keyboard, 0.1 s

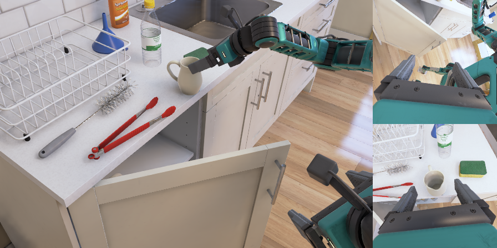R 59 509 864, -65 63 42, 54 0 84, 94. L 214 416 315, -1 66 75, 82 -43 38, 94. Camera 1539, 1 65 76, 100 -2 0

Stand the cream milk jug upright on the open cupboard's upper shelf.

R> a11 f10 w7 x10
